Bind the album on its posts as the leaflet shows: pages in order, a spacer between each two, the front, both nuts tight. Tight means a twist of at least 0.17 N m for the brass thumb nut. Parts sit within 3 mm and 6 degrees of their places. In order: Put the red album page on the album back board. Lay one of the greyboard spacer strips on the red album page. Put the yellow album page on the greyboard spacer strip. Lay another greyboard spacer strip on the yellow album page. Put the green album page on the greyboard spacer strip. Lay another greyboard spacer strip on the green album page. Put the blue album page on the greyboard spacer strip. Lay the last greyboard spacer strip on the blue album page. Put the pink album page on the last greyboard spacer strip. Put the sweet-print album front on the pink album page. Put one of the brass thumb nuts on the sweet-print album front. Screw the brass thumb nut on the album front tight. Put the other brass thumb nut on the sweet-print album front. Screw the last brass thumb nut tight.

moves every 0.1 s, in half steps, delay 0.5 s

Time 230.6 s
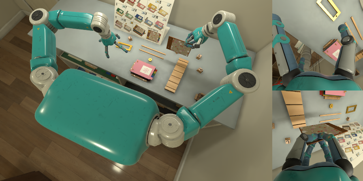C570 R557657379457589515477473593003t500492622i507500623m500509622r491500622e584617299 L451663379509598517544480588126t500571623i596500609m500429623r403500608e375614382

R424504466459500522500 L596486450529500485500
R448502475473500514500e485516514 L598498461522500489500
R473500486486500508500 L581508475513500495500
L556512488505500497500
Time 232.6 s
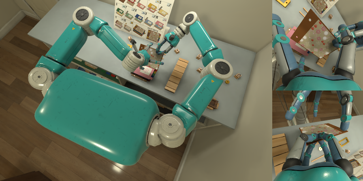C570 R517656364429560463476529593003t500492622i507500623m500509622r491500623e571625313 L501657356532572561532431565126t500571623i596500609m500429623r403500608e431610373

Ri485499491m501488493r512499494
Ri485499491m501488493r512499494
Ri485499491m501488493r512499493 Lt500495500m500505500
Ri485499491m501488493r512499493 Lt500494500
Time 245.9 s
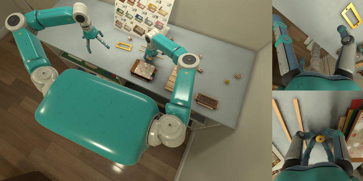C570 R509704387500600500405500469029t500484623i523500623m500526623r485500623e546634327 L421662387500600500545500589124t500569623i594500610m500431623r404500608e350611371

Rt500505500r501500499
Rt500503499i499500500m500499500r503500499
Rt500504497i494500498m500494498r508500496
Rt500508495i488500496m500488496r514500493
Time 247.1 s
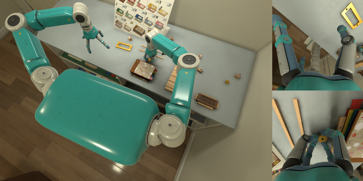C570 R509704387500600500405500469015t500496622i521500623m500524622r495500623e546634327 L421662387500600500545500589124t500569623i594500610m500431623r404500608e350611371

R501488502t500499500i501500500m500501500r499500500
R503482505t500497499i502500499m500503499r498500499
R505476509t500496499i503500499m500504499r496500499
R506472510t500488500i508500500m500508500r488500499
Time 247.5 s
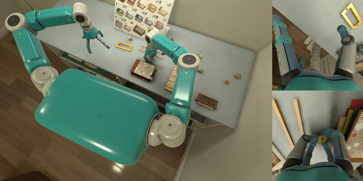C570 R509704387500600500405500469016t500495622i522500623m500524623r495500623e546634327 L421662387500600500545500589124t500569623i594500610m500431623r404500608e350611371

R506470510t500482501i512500501m500512501r481500500
R505468509i508500501m500508501
R504474507t500491500i502500500m500502500
R503482505t500496500i497500500m500497500
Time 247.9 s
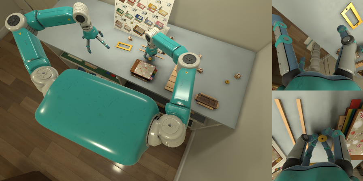C570 R509701388500600500405500469020t500493622i523500623m500526622r492500623e546633327 L421662387500600500545500589124t500569623i594500610m500431623r404500608e350611371

R501490502i495500500m500495500
R500494500i495500500m500494500
Rm500493500
Rm500495500
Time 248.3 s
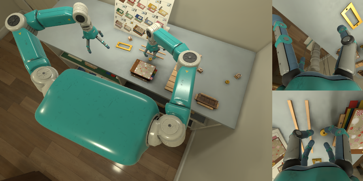C570 R510695390500600500405500469047t500476623i533500623m500536623r476500623e546630327 L421662387500600500545500589124t500569623i594500610m500431623r404500608e350611371

hold
hold
hold
R492508486t500502499i496500499m500497499r504500499e507498496
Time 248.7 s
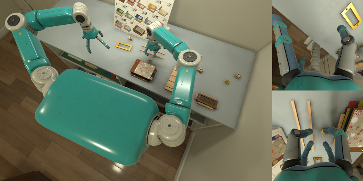C570 R511694391500600500405500469044t500473623i528500623m500531623r473500623e545629328 L421662387500600500545500589124t500569623i594500610m500431623r404500608e350611371

R485520474t500506498i491500497m500492497r509500497
R485524471t500501500i497500499m500498499r503500499
R488526477502502499500t500504499i494500498m500494498r506500498
R492526486t500497502i504500502m500504502r496500502
R496522493500500500500
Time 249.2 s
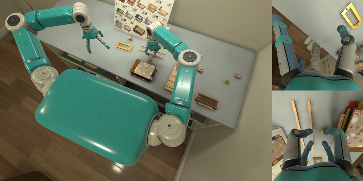C570 R510695390500600500405500469039t500474623i527500623m500526623r474500623e546629328 L421662387500600500545500589124t500569623i594500610m500431623r404500608e350611371

R499516498t500497501m500504502r495500502
R499510498
R499504498
hold
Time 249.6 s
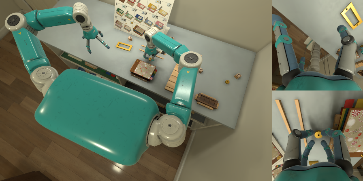C570 R508700385500600501405500469031t500477622i521500621m500521621r479500621e548631327 L421662387500600500545500589124t500569623i594500610m500431623r404500608e350611371

hold
Rt500505500i495500500m500495500r505500500
hold
Rt500505500i494500500m500495500r505500500
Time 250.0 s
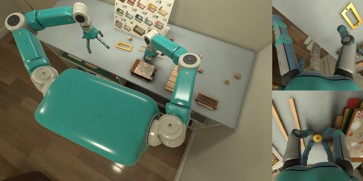C570 R508704385500600500405500469038t500474623i525500623m500525623r475500623e547634326 L421662387500600500545500589124t500569623i594500610m500431623r404500608e350611371

Rt500505500i494500500m500495500r506500500
Rt500505500i494500500m500495500r505500500
Rt500505500i494500500m500495500r506500500
Rt500501500i499500500m500494500r501500500
Rt500503498i494500497m500495497r506500497
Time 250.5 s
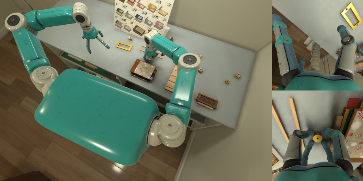C570 R508704385500600500405500469030t500478623i522500623m500522623r478500623e547634326 L421662387500600500545500589124t500569623i594500610m500431623r404500608e350611371

Rt500507496i489500494m500490494r511500494
Rt500510495i485500492m500487492r515500492
Ri486500493r514500493
Rm500488495r513500494
hold
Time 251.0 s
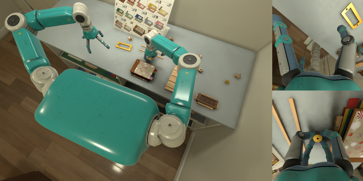C570 R508704385500600500405500469022t500482624i518500624m500518624r482500624e547634326 L421662387500600500545500589124t500569623i594500610m500431623r404500608e350611371

hold
R499488498
R500476500
R504458507
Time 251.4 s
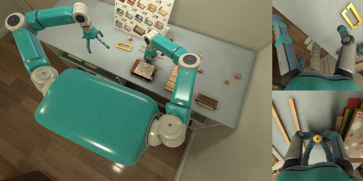C570 R508704385500600500405500469020t500483623i516500623m500516622r483500623e547634326 L421662387500600500545500589124t500569623i594500610m500431623r404500608e350611371

R501444509500496500500
R476440491500482500500
R444446464500464500500
R420458440500452500500e492470507
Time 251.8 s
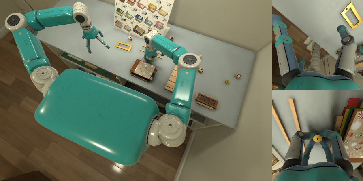C570 R508703385500600500405500469020t500483623i516500623m500516623r483500623e547633326 L421662387500600500545500589124t500569623i594500610m500431623r404500608e350611371

R406466428500444500500
R400472422500442500500
R400476422498442501500
R408486427498446501500
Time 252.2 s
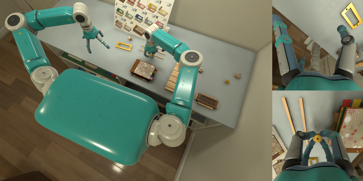C570 R506693386500600501407500464020t500483623i516500623m500516623r483500623e548628327 L421662387500600500545500589124t500569623i594500610m500431623r404500608e350611371

R418502437498454501500
R449518461500472500500
R481528483500488500500
R497520495
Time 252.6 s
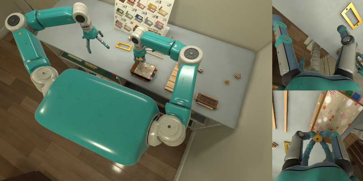C570 R484686369500600501431501427020t500483623i516500623m500516623r483500623e543623329 L421662387500600500545500589124t500569623i594500610m500431623r404500608e350611371

hold
hold
hold
hold
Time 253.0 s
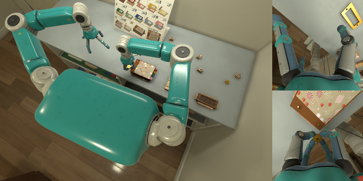C570 R471687359500600500454500411020t500483623i516500623m500516623r483500623e537624331 L421662387500600500545500589124t500569623i594500610m500431623r404500608e350611371

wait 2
R502498499
R505498501
R508500502
R510500501
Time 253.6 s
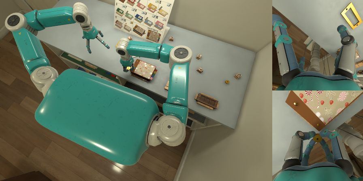C570 R470690358500600500455500411020t500483623i516500623m500516623r483500623e536626331 L421662387500600500545500589124t500569623i594500610m500431623r404500608e350611371

R510500501e506494499
R510500501
R510498501
R510500501i487499494m500488494r512499494
R508500502i487499494r512499494
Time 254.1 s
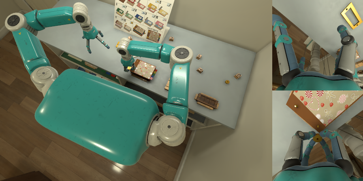C570 R472690359500600500455500411020t500483623i516500623m500516623r483500623e538626330 L421662387500600500545500589124t500569623i594500610m500431623r404500608e350611371

R508500502i487499494r512499494
R510498501i487499494r512499494
R510500501i487499494r512499494
R507500500i487499494r512499494
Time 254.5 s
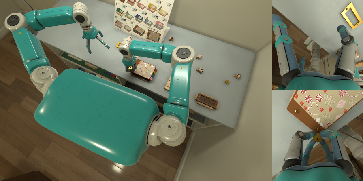C570 R474691359500600500455500411020t500483623i516500623m500516623r483500623e539625330 L421662387500600500545500589124t500569623i594500610m500431623r404500608e350611371

R504502500i487499494r512499494
R502502499i487498494r512498494
R502502499i487498494r512498494
R499502498i487498494r512498494
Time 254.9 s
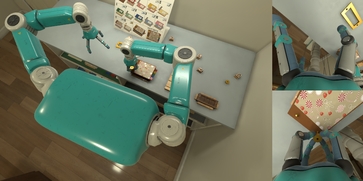C570 R476691360500600500455500411020t500483623i516500623m500516623r483500623e540626330 L421662387500600500545500589124t500569623i594500610m500431623r404500608e350611371

R499502498i487498494r512498494
R499502498i487498494r512498495
R499502498i487498494r512498495
R499502498i487498494r512498495
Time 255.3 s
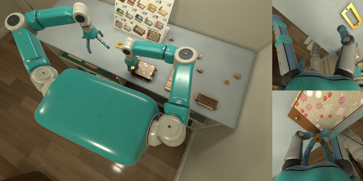C570 R477692360500600500455500411020t500483623i516500623m500516623r483500623e541626329 L421662387500600500545500589124t500569623i594500610m500431623r404500608e350611371

R499502498i487498494r513498494
R499502498i487498494r513498494
R499502498i487498494r513498494
R500502500i487498494r513498494
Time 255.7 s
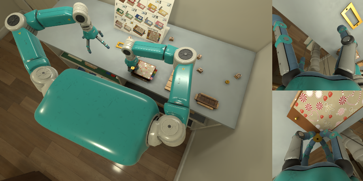C570 R477693360500600500455500411020t500483623i516500623m500516623r483500623e541627329 L421662387500600500545500589124t500569623i594500610m500431623r404500608e350611371

Ri487498494r513498494
R499498498i487498494r512498494
Ri487498494r512498494
Ri487498494r512498494
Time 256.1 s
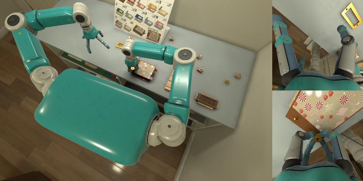C570 R477694360500600500455500411020t500483623i516500623m500516623r483500623e541627329 L421662387500600500545500589124t500569623i594500610m500431623r404500608e350611371

Ri487498494r512498494
Ri487498494r512498494
Ri487498494r512498494
Ri487498494r512498494
R502498499500530500500i487498494r512498494
R502498499500576500500i487498494r512498495
R502498499500606500500t500509496i487498494r512498494
R502498499500614500500i487498494r512498494
R499498498500616500500i487498494r513498494e500504500
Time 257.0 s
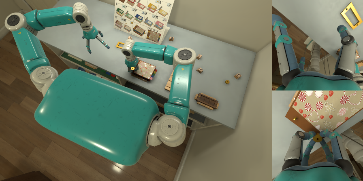C570 R477694360500600500455500411020t500484623i516500623m500516623r484500623e541628329 L421662387500600500545500589124t500569623i594500610m500431623r404500608e350611371

R499498498500616500500i487498494r512498494
R499498498499616498500i487498494r512498494
R499498498499616498500i487498494r512498494
R499498498500616500500i487498494r512498494
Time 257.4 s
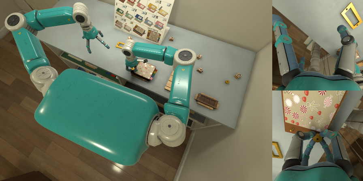C570 R477694360499600500414499449019t500484623i516500623m500517623r484500623e541629329 L421662387500600500545500589124t500569623i594500610m500431623r404500608e350611371

R499498498500614500500i487498494r512498495
R501498497500616500500i487498494r512498495e503504498
R499498498500616500500i487498493r512498494
R499498498500616500500i487498494r513498494
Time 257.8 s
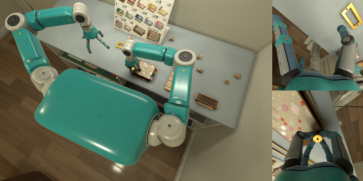C570 R477695360500600500405500532019t500484623i516500623m500516623r484500623e542630329 L421662387500600500545500589124t500569623i594500610m500431623r404500608e350611371

R499498498500616500500i487498494r513498494
R499498498500616500500i487498494r512498494
R499498498500616500500i487498494r512498494
R499498498500616500500i487498494r512498494e501510497
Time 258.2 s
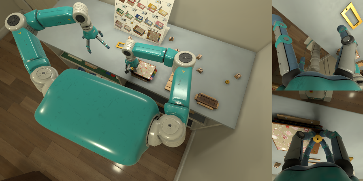C570 R477695360499600500472500596019t500484623i516500623m500517623r483500623e542633328 L421662387500600500545500589124t500569623i594500610m500431623r404500608e350611371

R499498498500616500500i487498494r512498494
R499498498499616498500i487498494r512498494
R499496498499616498500i487498494r512498494
R499498498500588500500i487498494r512498494
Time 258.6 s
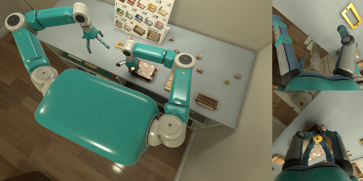C570 R477695360499600500554500584019t500484623i516500623m500517623r484500623e542636328 L421662387500600500545500589124t500569623i594500610m500431623r404500608e350611371

R499498498500544500500i487498494r512498494
R501496497500512500500i487498494r512498494
Ri487498494r512498494
Ri487498494r512498494
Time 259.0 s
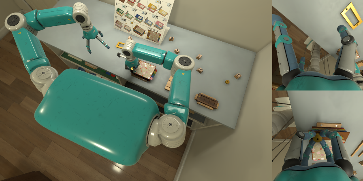C570 R477695360500600500599500515019t500484623i516500623m500517623r484500623e541639327 L421662387500600500545500589124t500569623i594500610m500431623r404500608e350611371

Ri487498494r512498494
Ri488498495m500489495r512498495
R500498500t500504498i494499498m500494498r506499498
R500498500500502500500t500499500i500500499m500501500r499500500
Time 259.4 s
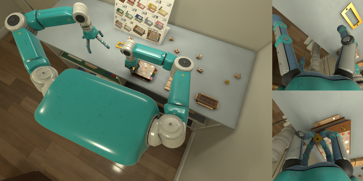C570 R477695360500600500600500495019t500484623i516500623m500516623r484500623e541640327 L421662387500600500545500589124t500569623i594500610m500431623r404500608e350611371

R499496498500474500500t500498500i502500500m500502500r499500500
R499494498500430500500t500497500i503500500m500503500r498500500
R499494498503400501500t500497500i503500500m500503500r498500500e503478505
R500494500503392501500
R500496500500392500500i502500500r498500500
R499498498500390500500
R499498498500390500500
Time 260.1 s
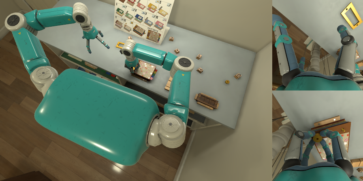C570 R477694360500600500598500518025t500481623i519500623m500519623r481500624e541640327 L421662387500600500545500589124t500569623i594500610m500431623r404500608e350611371

R501498497500390500500t500499500
R499496498500390500500r499500500e499482503
R499496498500390500500
R500498500500392500500
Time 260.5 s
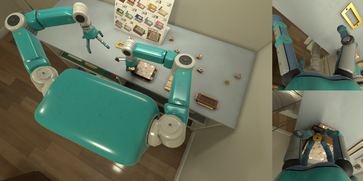C570 R477694360500600500564500577029t500479623i521500623m500521623r480500623e542636328 L421662387500600500545500589124t500569623i594500610m500431623r404500608e350611371

R500498500500392500500
R500496500500390500500
R499496498500390500500
R501498497500392500500e499488503
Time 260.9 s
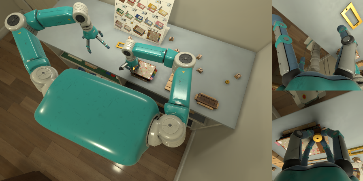C570 R477694360500600500478499598030t500478623i521500623m500521623r479500623e542633328 L421662387500600500545500589124t500569623i594500610m500431623r404500608e350611371

R501498497500390500500
R499498498500390500500
R499496498501390502500
R499498498501390502500
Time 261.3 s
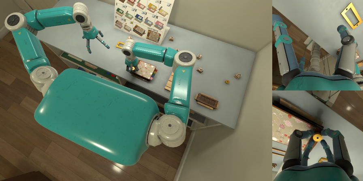C570 R477694360500600500414500552030t500478623i521500623m500521623r478500623e541631329 L421662387500600500545500589124t500569623i594500610m500431623r404500608e350611371

R499498498500390500500e497490502
R499498498500390500500
R499496498500390500500
R501496497500392500500
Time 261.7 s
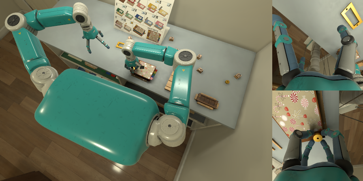C570 R477694360499600500403500474030t500478623i521500623m500521623r478500623e542630329 L421662387500600500545500589124t500569623i594500610m500431623r404500608e350611371

R500496500501390502500
R500498500501390502500e497492502
R499498498502390499500
R499498498502390499500
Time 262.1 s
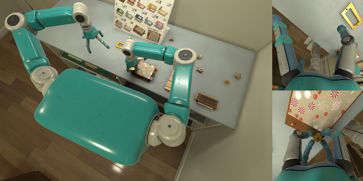C570 R477694360500600500452500412030t500478623i521500623m500521623r478500623e541628329 L421662387500600500545500589124t500569623i594500610m500431623r404500608e350611371

R499498498500392500500i499500500m500499500r502500500
R499496498500420500500t500505500i495500500m500495500r506500500
R499496498500462500500
Rt500505500i495500500m500495500r506500500
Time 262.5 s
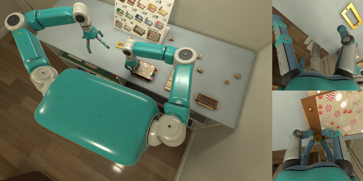C570 R477694360500600500521500402030t500478623i521500623m500521623r478500623e541627329 L421662387500600500545500589124t500569623i594500610m500431623r404500608e350611371

Rt500505500m500499500r501500499
Rt500503499i495500498m500494498r507500497
Rt500506497i490500495m500489495r512500494
Rt500507495i488500493m500486493r514500493
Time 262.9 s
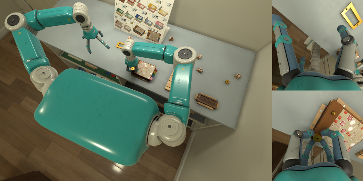C570 R477694360500600500577500437024t500482623i518500623m500519624r482500624e541626329 L421662387500600500545500589124t500569623i594500610m500431623r404500608e350611371

Rt500505497i491500495m500489495r511500495
R499498498500530500500i491500496m500490495
R499498498500576500500e500500500
R499496498500606500500
R500496500500614500500
R500498500500614500500
